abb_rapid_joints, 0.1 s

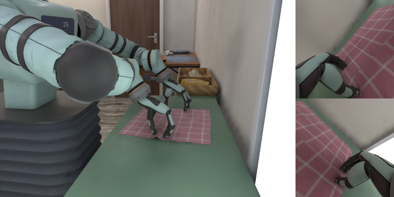R joints 74 40 -83 122 71 -120 153, 430 -72 13, 3 -1 -100, 97 -22 3, 21, tips 13 23 104, 18 56 106, 3 57 105. L joints 49 54 -55 122 56 -92 94, 469 152 13, 0 0 -100, -99 13 0, 60, tips 13 -1 104, 18 -74 105, 4 -74 105. Torso joints 223. Base. Camera 489 -668 297, -15 95 -29, 99 15 -1
T_ROB_R: MoveAbsJ [73.6,39.9,-83.3,122.1,71.4,-119.7,152.6], vmax, fine, tool0;
T_ROB_R: g_MoveTo 21.2;
T_ROB_R: Set_thumb [13.0,22.9,104.4];
T_ROB_R: Set_index [17.5,56.3,105.6];
T_ROB_R: Set_middle [3.3,57.0,105.3];
T_ROB_L: MoveAbsJ [48.8,54.0,-55.2,122.2,56.1,-91.9,94.4], vmax, fine, tool0;
T_ROB_L: g_MoveTo 60.1;
T_ROB_L: Set_thumb [12.7,-1.3,104.3];
T_ROB_L: Set_index [17.6,-73.8,105.4];
T_ROB_L: Set_middle [3.6,-74.2,105.0];
Set_torso [222.9];
Set_base [0.0,0.0,0.0];

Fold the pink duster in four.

T_ROB_R: MoveAbsJ [73.4,39.7,-83.6,121.8,70.9,-119.7,152.7], vmax, fine, tool0;
T_ROB_R: g_MoveTo 22.0;
T_ROB_R: Set_thumb [13.2,22.2,104.6];
T_ROB_R: Set_middle [3.3,57.0,105.1];
T_ROB_L: MoveAbsJ [48.9,53.8,-55.2,121.9,55.9,-91.6,94.1], vmax, fine, tool0;
T_ROB_L: g_MoveTo 77.1;
T_ROB_L: Set_thumb [12.6,8.0,103.3];
T_ROB_L: Set_index [17.6,-79.0,105.4];
T_ROB_L: Set_middle [3.6,-84.7,105.0];
Set_base [0.0,-0.1,0.0];
